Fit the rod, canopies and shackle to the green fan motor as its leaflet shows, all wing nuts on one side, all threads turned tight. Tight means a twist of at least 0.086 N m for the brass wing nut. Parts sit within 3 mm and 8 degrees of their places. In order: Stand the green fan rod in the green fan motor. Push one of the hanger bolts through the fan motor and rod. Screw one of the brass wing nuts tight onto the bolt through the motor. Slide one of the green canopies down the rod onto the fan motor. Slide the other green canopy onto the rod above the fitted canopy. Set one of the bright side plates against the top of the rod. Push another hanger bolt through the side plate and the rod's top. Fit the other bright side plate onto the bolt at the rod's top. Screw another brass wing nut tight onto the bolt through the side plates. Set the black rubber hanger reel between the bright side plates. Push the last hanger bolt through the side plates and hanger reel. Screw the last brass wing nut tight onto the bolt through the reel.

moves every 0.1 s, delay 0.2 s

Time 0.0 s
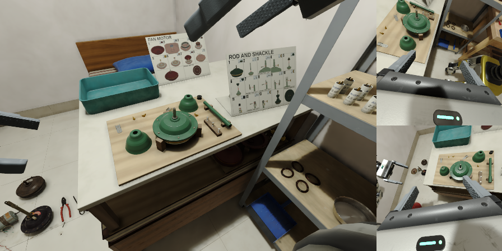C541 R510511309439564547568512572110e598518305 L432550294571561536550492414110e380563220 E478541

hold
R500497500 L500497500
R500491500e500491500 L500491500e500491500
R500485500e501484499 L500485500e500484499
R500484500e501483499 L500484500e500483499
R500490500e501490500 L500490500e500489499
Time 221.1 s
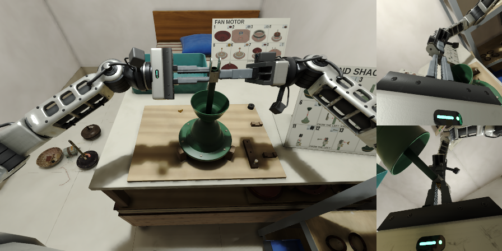C549 R518549331400502498501450413010e601564268 L512549331600499502502576435010e403568286 E508549

R500501500
hold
hold
R500501500500500500514 L500500500500500500511
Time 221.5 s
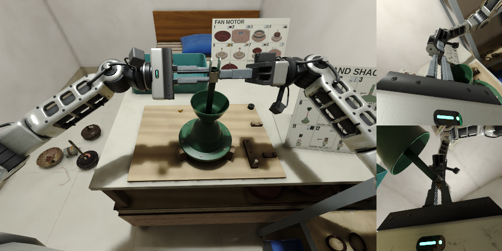C549 R518549331400501498501450413010e598568268 L512549331600499502502576435010e403568286 E508549

hold
hold
hold
R505498501501500500500 L494501500
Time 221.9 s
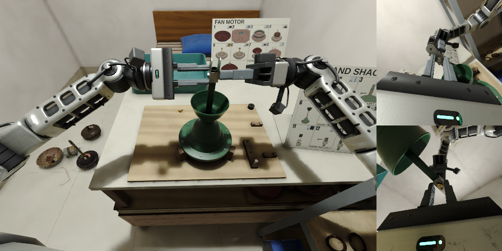C549 R518549331400501498501450413024e598568268 L512549331600499502502576435021e403568286 E508549

R517495504503501501500 L482501499500500501500
R522489510506503504500 L476504495500500505500
R516480519510506507500 L481508489500500511500
R500477525510505506500 L490512484500501516500
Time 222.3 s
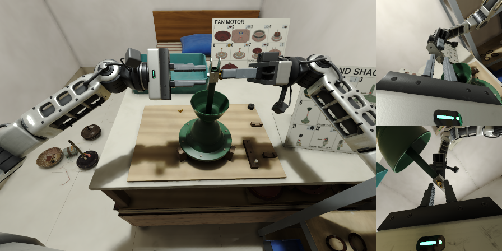C549 R521548332400501499501452412024e599568267 L509549331600500502501576435021e401567284 E508549

R482480530504502502500 L496513484500501518500
R467487528496498498500 L498513484500501518500
R461495522490495494500 L498513484500501518500
R467501514489494493500 L498513483500501519500
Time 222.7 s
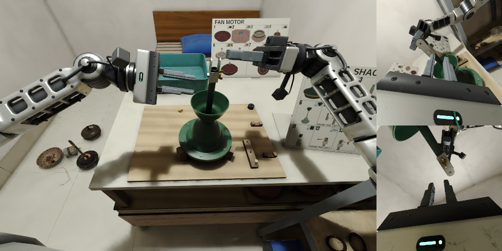C549 R520539344400494504499461408024e591563277 L503554324597524501483574435021e392555284 E508549

R483502507 L498513483500501518500
R496501502498500498500e495500503 L498511487500500515500
L499505494500500508500
R500500499500500500500
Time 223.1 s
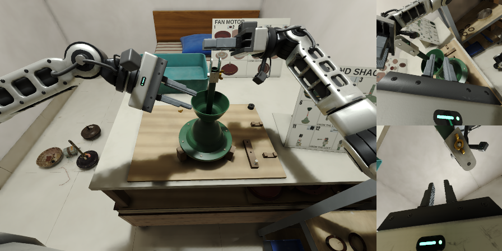C549 R509539349400501497502451413024e585557284 L503559318589546500465568435021e391549286 E508549

R500500500
L500500500
B500500496
B500500482
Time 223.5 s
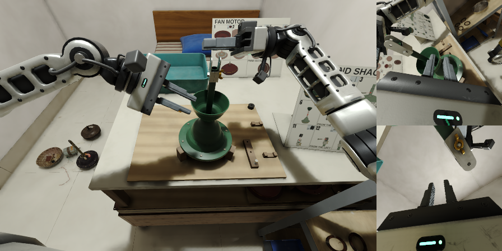C549 R509539349400502498501450413024e584558284 L502560316585552500460565435021e391548287 E508549

B500500465
R502500500 L502500500 B500500455
B500500457
B500500469
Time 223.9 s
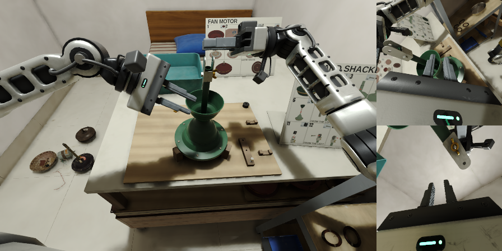C549 R509539349400502498501451413024e584558284 L502560316585552500460565435021e391548287 E508549

hold
R498500500 L498500500
hold
hold
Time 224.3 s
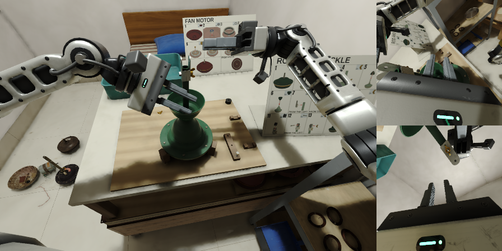C549 R509539349400502498501451413024e584558284 L502560316585552500460565435021e391548287 E508549

hold
hold
hold
R511488502 L510511493500499507505
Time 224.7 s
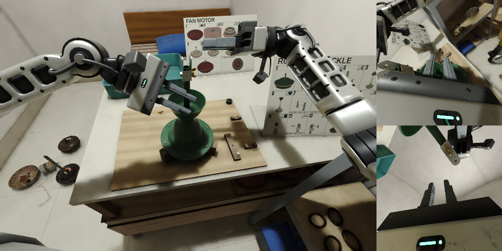C549 R509539349400502498501451413024e584558284 L502560316585552500460565435021e391548287 E508549

R522476504 L520523485500499515500
R527470504 L524526482501499518500
R525473504 L523526483501498517500
R514483502 L522526485501498517500
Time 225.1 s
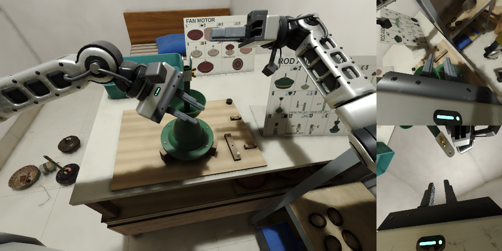C549 R515532350400502498501451413024e586555284 L507567312577563501452559435026e395548291 E508549

R505494501 L522527487501499518500
L523527491500499518500
L523527495500499517500
L524527500500500517500
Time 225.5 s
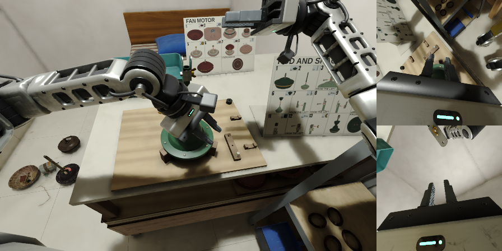C549 R520526351400502498501450413024e588550285 L518580306556583503438544435026e417548305 E508549

L524527505499501517500
L524527510499502517500
L524527514499502517500
L525527518499502517500
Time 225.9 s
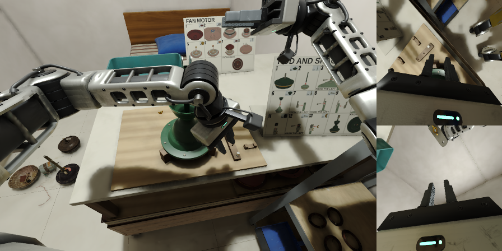C549 R520526351400502498501451413024e588550285 L527590307536593502430529435026e433547310 E508549

L525526520499502517500
L524526520499502517500
L522524518499502515500
L513514511499501509500
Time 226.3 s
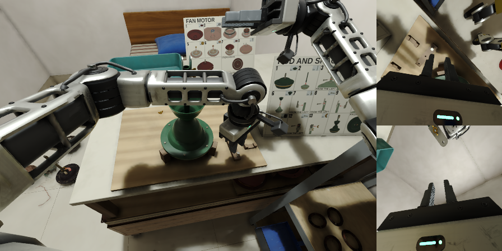C549 R520526351400502498501451413024e588550285 L538602314511599500423508437026e457546310 E508549

L504505504
hold
L500500501
hold
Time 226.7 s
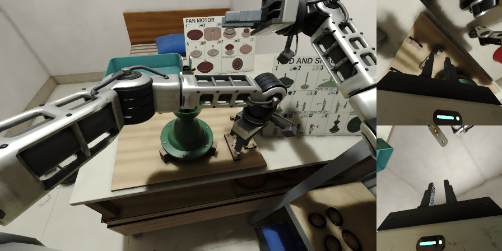C549 R520526351400502498501451413024e588550285 L543607318499600498421498438026e473545306 E508549

L500502500
L500513500501498500500
L499525500501497500500
L500525499501497500500
